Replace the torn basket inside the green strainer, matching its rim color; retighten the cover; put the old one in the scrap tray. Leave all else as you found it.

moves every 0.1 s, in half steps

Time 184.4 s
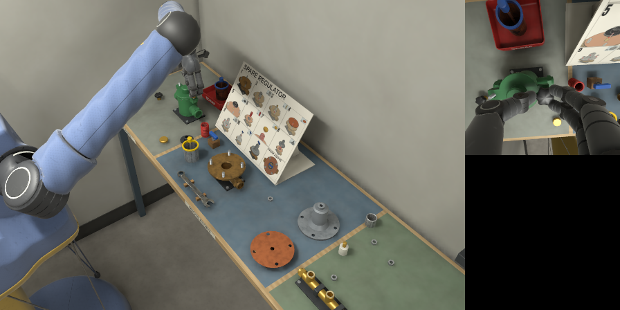C543 R455768637500600500535500407021t500478675i515521677m485522677e461649531

R497502503500604500500e526542502
R497502503500602500500
R497502503502602499500
R497502503502602499500e521538502
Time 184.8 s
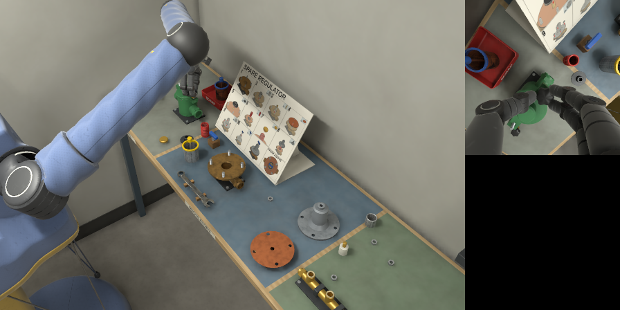C543 R456768637500600500461500408021t500478675i515521677m485522677e466657531

R497504503502602499500
R497504503502600499500
R497502503502600499500
R497502503500602500500e516532503
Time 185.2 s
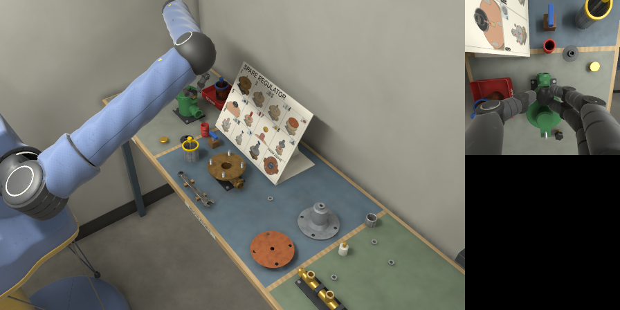C543 R456768636500600500408500460021t500478675i515521677m485522677e471664530

R497504503500600500500
R495504504501598497500
R495502504501596497500
R497504503502592499500e508522504
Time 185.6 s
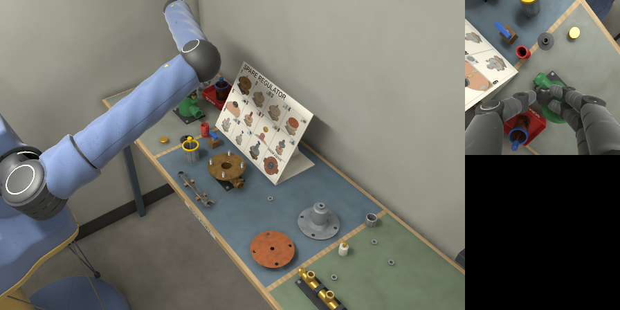C543 R456768636500600500405500531021t500477675i515521677m485521677e474670530

R497504503500590500500e501508502
R495504504499588498500e497500503
R495504504499586498500e495494504
R497504503499586498500e499500503
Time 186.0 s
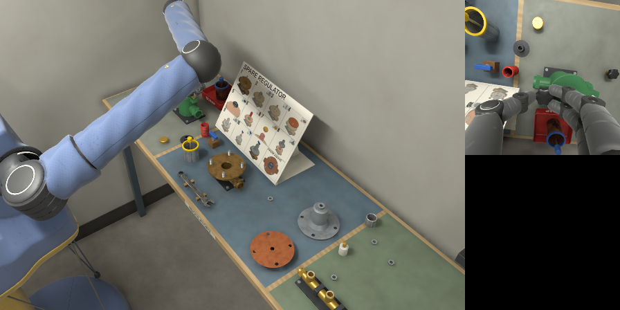C543 R456768635500600500444500583021t500477675i515520677m485521677e474669530

R496504501499588498500
R496504501500588500500e501506502
R496504501500586500500e496494501
R494504502499586498500
